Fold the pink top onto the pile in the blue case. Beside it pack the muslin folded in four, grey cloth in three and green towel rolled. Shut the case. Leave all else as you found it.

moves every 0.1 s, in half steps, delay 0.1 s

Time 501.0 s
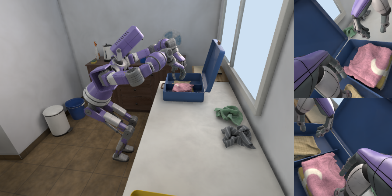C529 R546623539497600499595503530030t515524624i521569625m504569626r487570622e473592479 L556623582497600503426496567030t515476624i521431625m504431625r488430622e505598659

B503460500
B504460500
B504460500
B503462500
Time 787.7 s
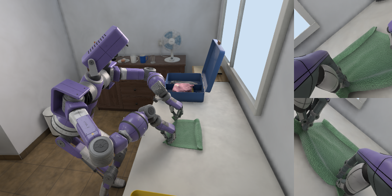C529 R517665426501600500600499493000t520543622i525557625m504550623r487550622e445621368 L533657464503600500405503531000t511450622i521455624m500446627r487453622e495614547

hold
R503506499
R511498497500500500500m501496498r500499500 L502500501500502500500
R523486495i495478490
R532474491499500497500t500529484 L504500499500504500500
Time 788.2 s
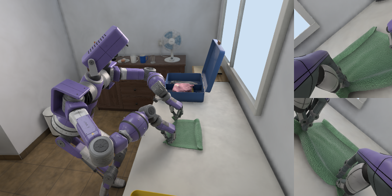C529 R517664426500600500600500493000t520543622i525557626m504548622r487550622e446621368 L533657464503600500405503532000t511450622i521455624m500446627r487453622e495614547

R535466490 L505498497
R535464490499500496500 L507496498500504500500
R534466492499500496500i500477490 L509492497
R536466492 L518484497498502499500
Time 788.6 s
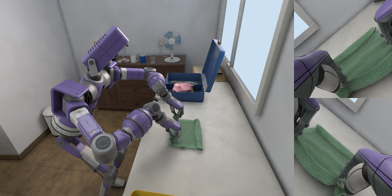C529 R525658424503600500600497493000t519544622i519558626m504549622r487549622e449618370 L534656464503600500406503534000t511450622i521455624m500446627r487453622e495614547

R535468494499500497500 L527476494
R531472493 L533468494499500497500
R527474494 L532468491e509478486
R520480496 L525474493
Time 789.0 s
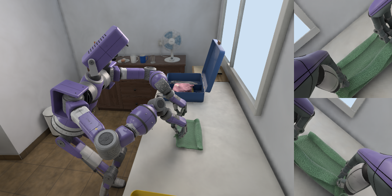C529 R531652423504600499600496493000t519544622i521558626m504549622r487549622e452615371 L539652463504600499406504535000t511450622i521455624m500446627r487453622e496612546

R513486498499500497500 L518482495
R507494498 L511490499
hold
hold
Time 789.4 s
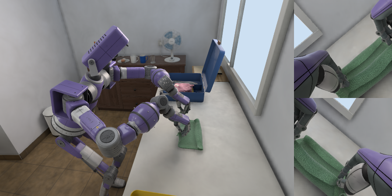C529 R535649422505600498600495493000t519544622i521558626m504549622r487549622e454614372 L543648462505600499406505535000t511450622i521455624m500446627r487453622e497609544

hold
R507490498 L507490498501500498500
R514476496501502498500e508482502 L516478497499500496500
R523462495499502496500 L523466495499500496500
R529458494500500494500 L527462494500500494500
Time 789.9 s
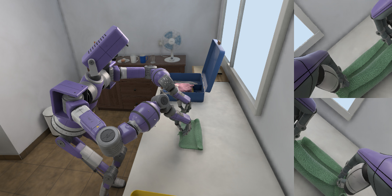C529 R536646422505600499600495492000t519544622i521558626m504549622r487549622e455612373 L545645462506600499406506535000t511450622i521455624m500446627r487453622e497608543

R536460492500500494500 L534462492498500493500
R538466491498500493500 L538468491498500493500t508471484
R543474490499500491500 L543476490499500491500
R547480490499500491500 L547482490499500491500
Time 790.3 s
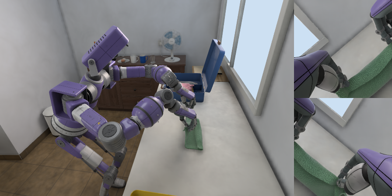C529 R544638420510599498599489492000t519544622i521558626m504549622r487549622e458608376 L553637460511599498407511535000t511450622i521455624m500446627r487453622e498605539

R550494488499500491500 L549494490497500491500e503496482
R552502489497500489500 L552502489497500489500t508471483e504498480
R552508489497500489500 L554508489497500489500e505500476
R552512489497500489500 L552512489497500489500
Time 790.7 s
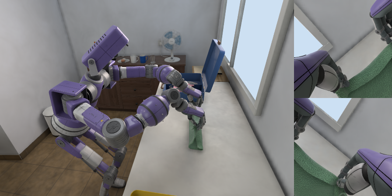C529 R554636418516599497598484492000t519544622i521558626m504549622r487549622e461608379 L562636458517598496408517534000t511450622i521455624m500446627r487453622e499604536

R550514488498500487500 L550512488498500487500
R547520490498500487500 L545520489498500487500
R545528489498500487500 L545528491497500489500
R540534492497500489500 L540534492497500489500
